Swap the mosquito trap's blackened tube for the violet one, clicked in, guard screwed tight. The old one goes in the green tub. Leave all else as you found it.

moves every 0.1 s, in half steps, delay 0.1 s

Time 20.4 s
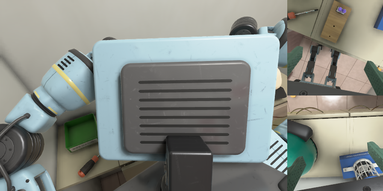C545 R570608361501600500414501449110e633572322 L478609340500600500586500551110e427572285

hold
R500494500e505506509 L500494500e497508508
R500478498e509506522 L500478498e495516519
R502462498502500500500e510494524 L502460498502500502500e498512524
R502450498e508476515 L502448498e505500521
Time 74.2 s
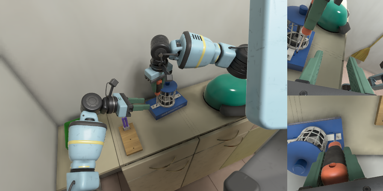C545 R512623379499600510409503458031e591583370 L496621356588536530540476412044e455621265

R566482467497590508500e569462526
R571484475497594508500e576444519
R577486489495598507500e576456517
R583492504495602507500
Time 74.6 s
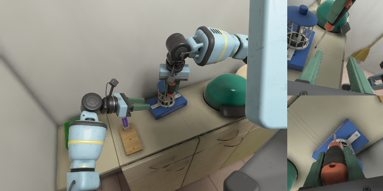C545 R527620373498599510403496525031e606574375 L496621356588536530540476412044e455621265

R579496523496604510500
R570500542496604510500
R549504561497604508500
R519510578497602508500
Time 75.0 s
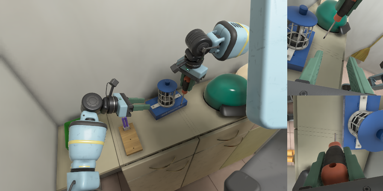C545 R543620380498600509450491586031e621574379 L496621356588536530540475412044e455621265

R500516587497598508500
R494520582499588508500
R494520570499574506500e484504499
R495520554499560506500
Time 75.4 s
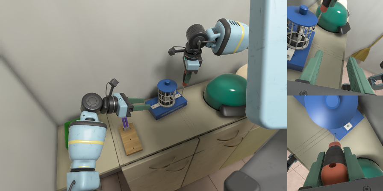C545 R543623395498600509512491599031e621576379 L496621356588536530540475412044e455621265

R496514538501542504500
R498508524502526502500
R498502514500514500500
R499500506500506500500
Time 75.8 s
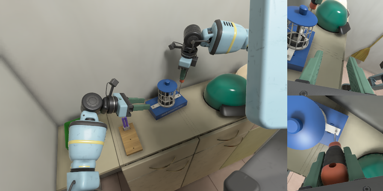C545 R543626405498600510546492588031e618577379 L496621356588536530540475412044e455621265

R500498500
hold
hold
R500506500
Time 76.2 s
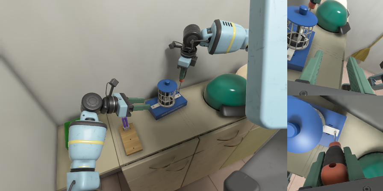C545 R542626405498600510548492587031e618577379 L496621356588536530540476412044e455621265

R502514500
R502518500
R500514500
R500512500
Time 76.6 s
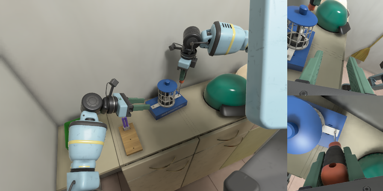C545 R543629405499600510548492588031e618579380 L496621356588536530540475412044e455621265

R500512500500494500500
R500508498501458496500
R500508500501418492500
R500508500502400490500
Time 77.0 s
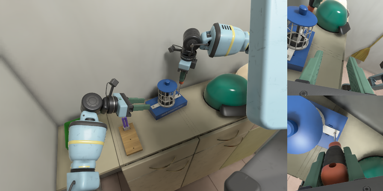C545 R543630405498599511536491593031e618579380 L496621356588536530540476412044e455621265

R500508500502396490500
R500508500502396490500e496504501
R500508500502396490500e500502500
R500508500502396488500
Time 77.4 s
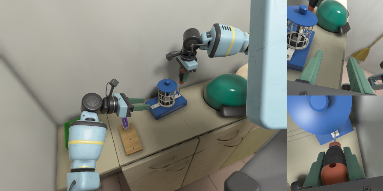C545 R543630405498599511461490591031e618580380 L496621356588536530540476412044e455621265

R498508500502396488500
R500508498502396490500
R500508498502396490500
R500508500502396490500
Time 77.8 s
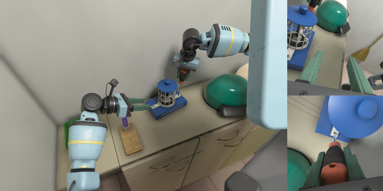C545 R542630405499599511407495537031e618581380 L496621356588536530540475412044e455621265

R498508500502396490500
R498506500502396490500
R498502498502396490500e498498500
R500502498502396490500
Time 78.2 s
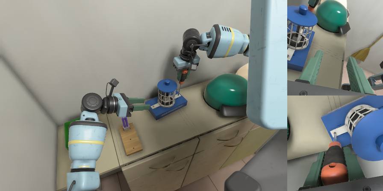C545 R542630405498599511413504452031e618582380 L496621356588536530540475412044e455621265

R500502498502404490500
R500498500501446494500
R502492500498496500500
R502492500497542504500
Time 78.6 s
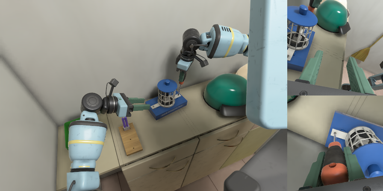C545 R542630405499599510449508414031e618582381 L496621356588536530540475412044e455621265

R500494500497574506500
R500498500497592508500
R500500500496600510500
R500500500498604510500e502490498
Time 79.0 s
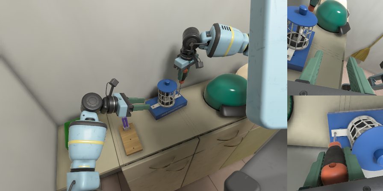C545 R543629405499600510410503456031e618582380 L496621356588536530540476412044e455621265

R500500500498604510500
R500498500496602510500
R500498500496602510500
R500500500496602510500
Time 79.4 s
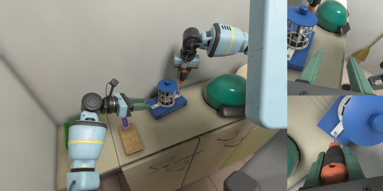C545 R543629405499600510405496532031e618581380 L496621356588536530540476412044e455621265

R500500500498602510500
R500500500498602510500e500490498
R500498500496604510500
R500498500496602510500
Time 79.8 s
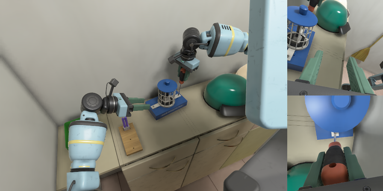C545 R543629405499599510447491584031e618580380 L496621356588536530540476412044e455621265

R500500500496602510500
R500498500496602510500
R502500500499596508500
R500504500499558504500
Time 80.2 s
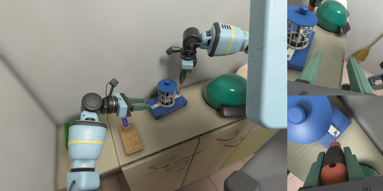C545 R543629405498600509523491597031e618579380 L496621356588536530540475412044e455621265

R500508500500514502500
R500506500501460496500
R500504498501418492500e500500500
R500502498502400490500
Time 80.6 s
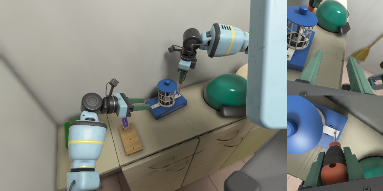C545 R543630406498599510535491593031e618580380 L496621356588536530540476412044e455621265

R500502500502398490500
R500502500502396490500
R500502500502398490500
R500502498502398490500
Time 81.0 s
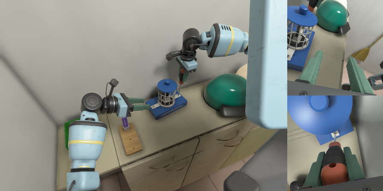C545 R542630406498599510451490586031e618581380 L496621356588536530540475412044e455621265

R500502498502398490500
R500502498502398490500e500500500
R500502498502398490500
R498502498502398490500
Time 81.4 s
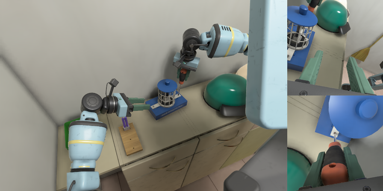C545 R542630405498599511404496527031e618581380 L496621356588536530540475412044e455621265

R498502498502396490500
R498502498502398490500
R500502498502398490500
R500502498502396490500e500500500
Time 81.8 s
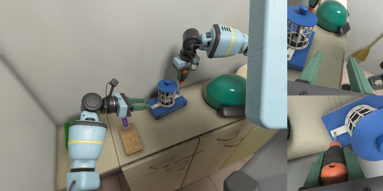C545 R542630405499599511413504451031e618583381 L496621356588536530540475412044e455621265

R500502498502404490500
R500502500499442494500
R500502500498480498500
hold
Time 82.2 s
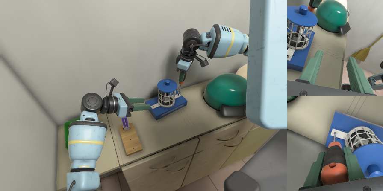C545 R542630405498599511451508413031e618582381 L496621356588536530540476412044e455621265

hold
R500498500498506500500
R500492500498518502500
R500492500497546504500
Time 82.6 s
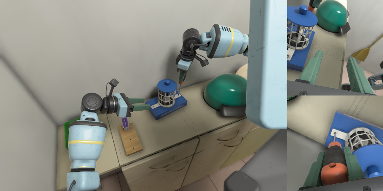C545 R542630405499599510451508413031e618582381 L496621356588536530540475412044e455621265

R500494500497576508500
R500498500496592510500
R502498500498598510500
R502500500498602510500e502488498
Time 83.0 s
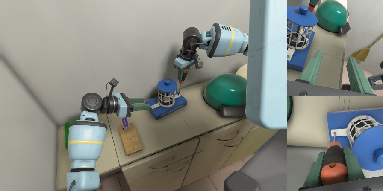C545 R542629405498600510415504448031e618582380 L496621356588536530540476412044e455621265

R500498500496602510500
R498498500496602510500
R500500500496604510500
R500500500496602510500
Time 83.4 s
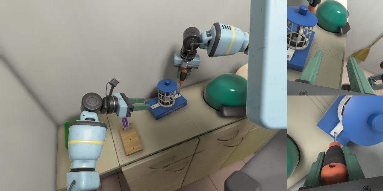C545 R542629405499599510405495532031e618580380 L496621356588536530540475412044e455621265

R500498500496602510500 L500500500
R500498500496602510500
R500498500496602510500
R500500500496604510500e500490498
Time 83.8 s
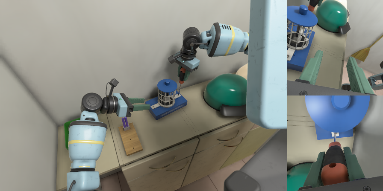C545 R542629405498600510447491584031e618580380 L496621356588536530540475412044e455621265

R500500500499602508500
R500498500499602508500
R500500500496596510500
R500506500497558506500
